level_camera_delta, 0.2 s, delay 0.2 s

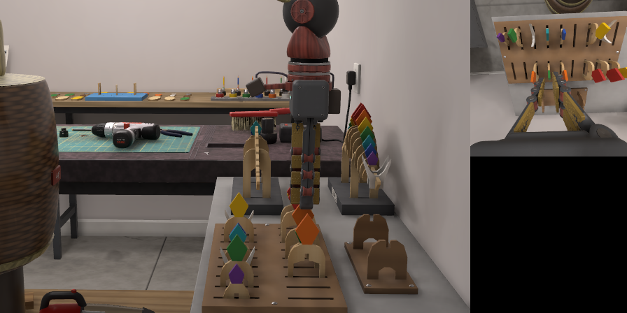R 110 262 1043, 0 100 1, 2 -1 100, 18. Camera 382, 0 19 98, 100 0 0

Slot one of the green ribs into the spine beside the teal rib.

R501513500499500500500
